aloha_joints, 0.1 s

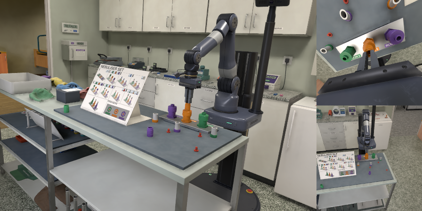R joints 6 21 98 0 61 1, 440 -39 141, 0 -1 -100, -11 -99 1, 11. Torso joints 500. Base. Camera 1493 634 421, -75 -62 -25, -65 76 6
[0.101, 0.370, 1.713, -0.008, 1.057, 0.011, 0.10, 0.500, 0.000, 0.000, 0.000]

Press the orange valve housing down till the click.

[0.104, 0.395, 1.731, -0.004, 1.019, 0.007, 0.10, 0.499, 0.000, 0.000, 0.000]
